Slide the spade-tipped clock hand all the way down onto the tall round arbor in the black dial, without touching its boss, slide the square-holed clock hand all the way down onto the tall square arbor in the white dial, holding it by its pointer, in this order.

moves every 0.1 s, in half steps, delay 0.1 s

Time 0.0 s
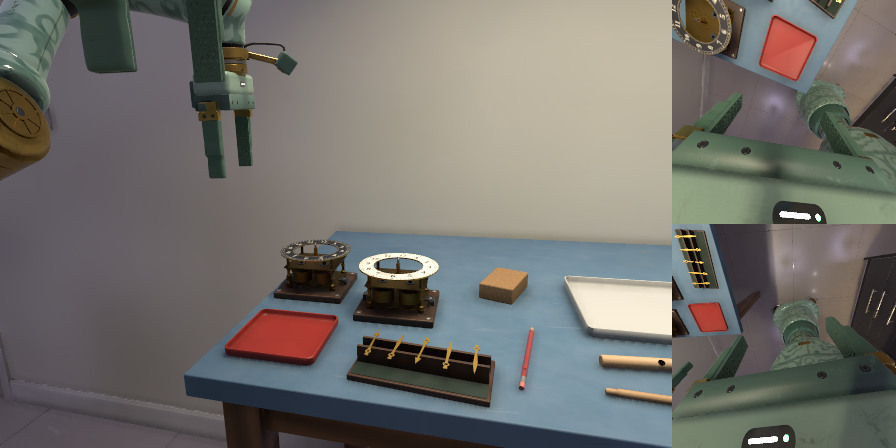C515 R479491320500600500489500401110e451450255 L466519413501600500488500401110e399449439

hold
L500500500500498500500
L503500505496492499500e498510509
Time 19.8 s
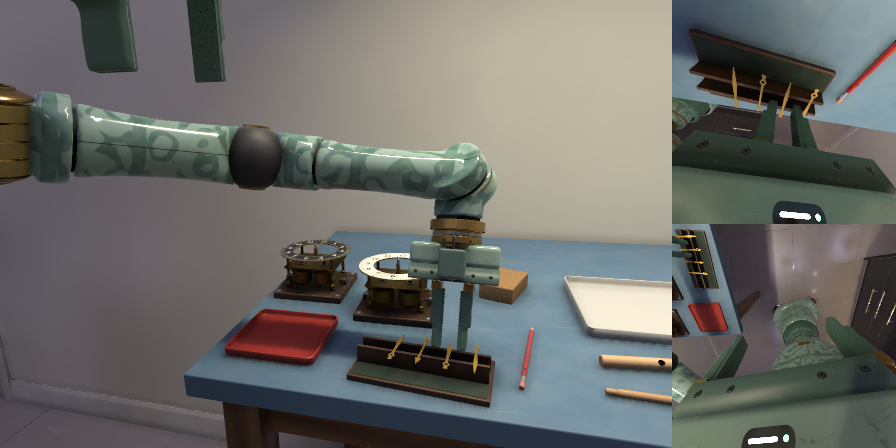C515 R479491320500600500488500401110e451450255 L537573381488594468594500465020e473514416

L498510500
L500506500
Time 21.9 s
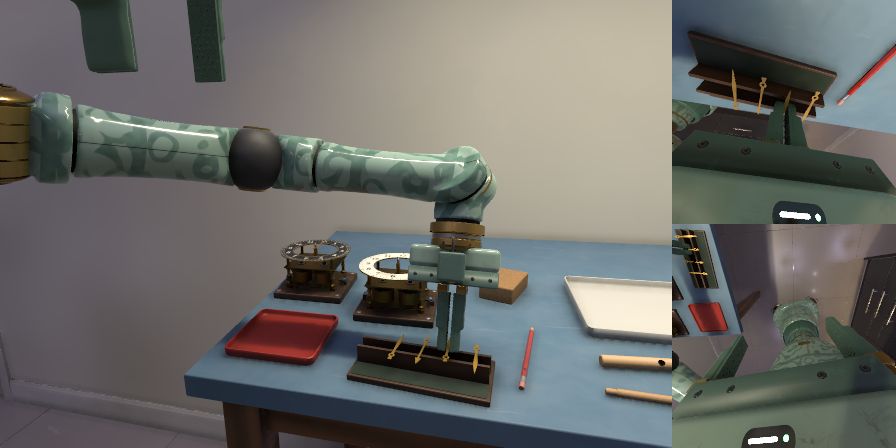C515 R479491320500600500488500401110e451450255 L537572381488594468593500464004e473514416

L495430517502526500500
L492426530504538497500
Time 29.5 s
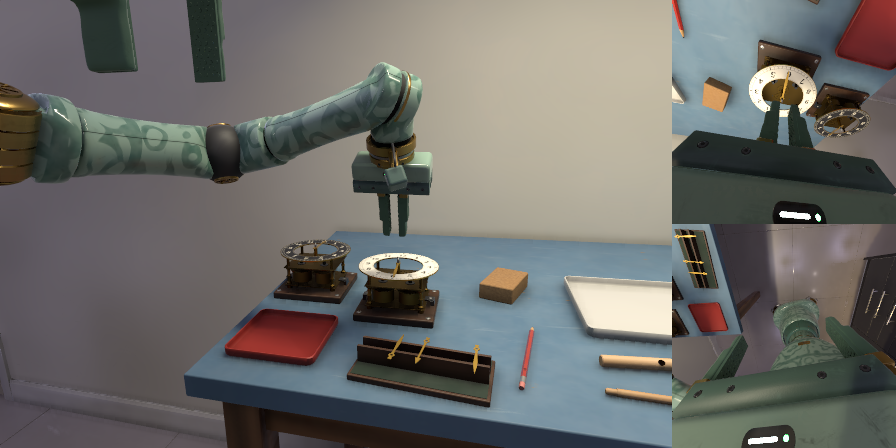C515 R479491320500600500489500401110e451450255 L526543423510594533404500528014e458512437

L495478487e502474502
L497490495
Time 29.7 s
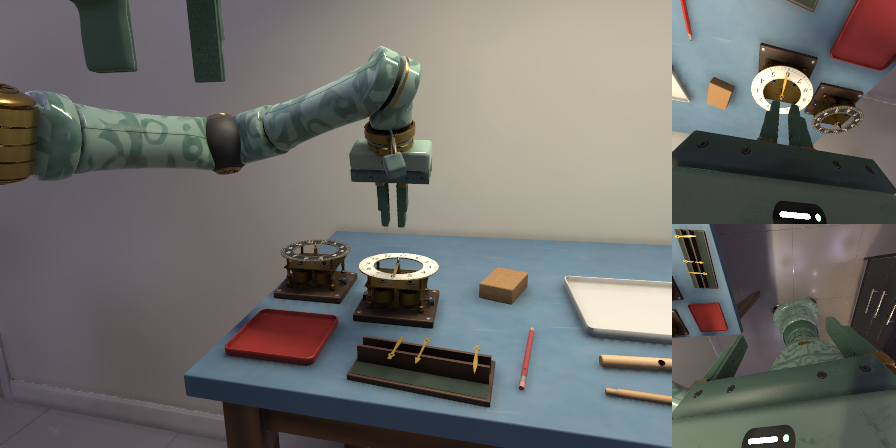C515 R479491320500600500489500401110e451450255 L525541422509594533404500528014e458510437

L498496498
hold
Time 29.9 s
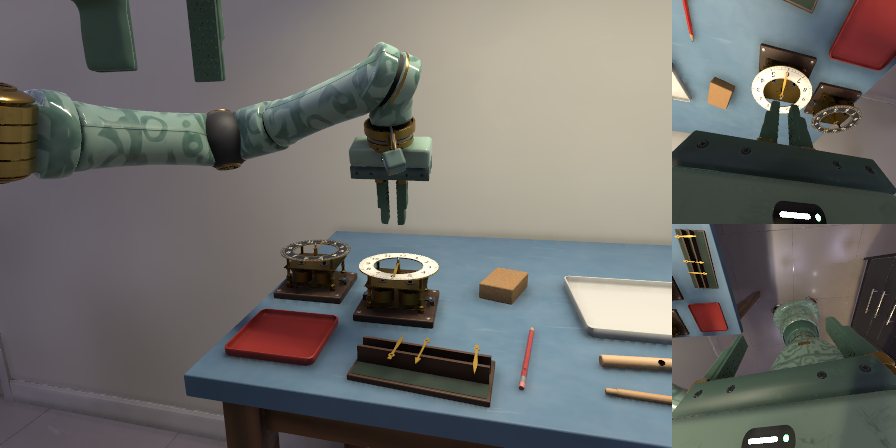C515 R479491320500600500489500401110e451450255 L525540422509594533404500528014e458508437

hold
hold
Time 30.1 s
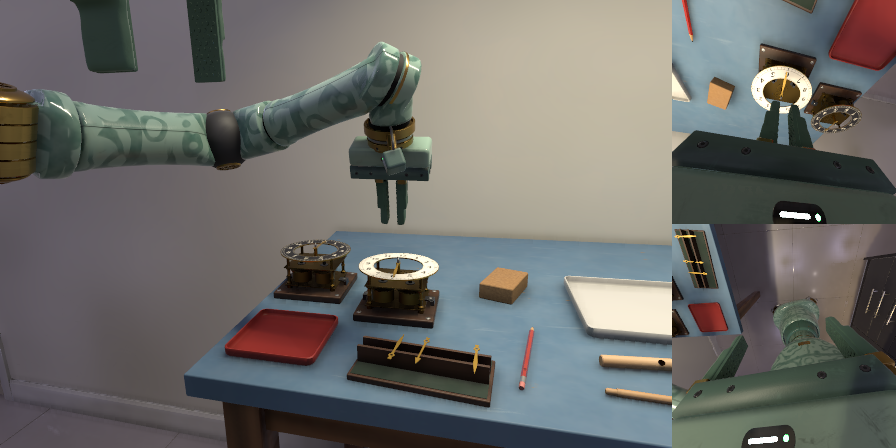C515 R479491320500600500488500401110e451450255 L525540422509594533404500528014e458508437

hold
hold
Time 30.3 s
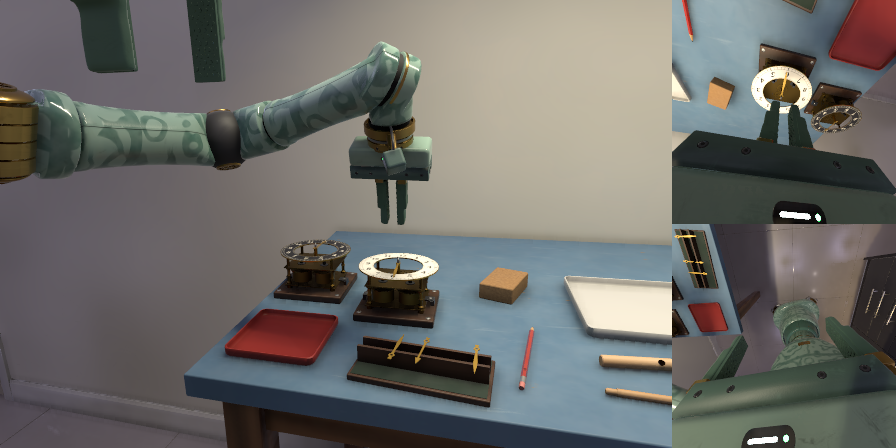C515 R479491320500600500488500401110e451450255 L525540422509594533404500528014e458508437

hold
hold
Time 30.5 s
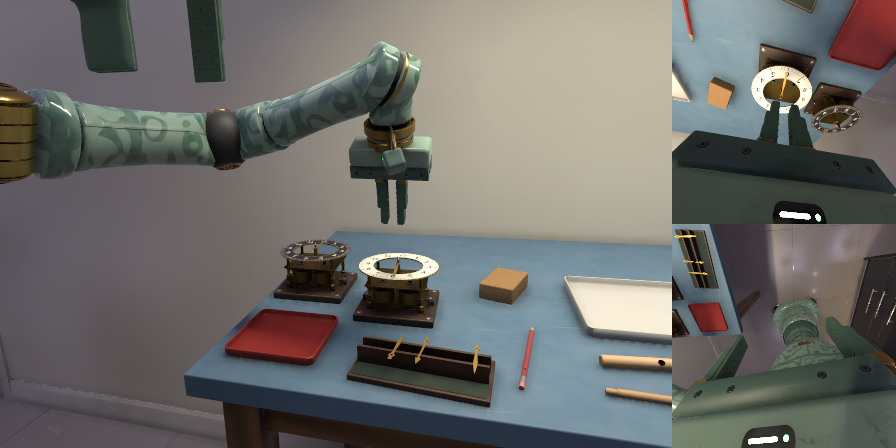C515 R479491320500600500488500401110e451450255 L525540422509594533404500528014e458508437

done
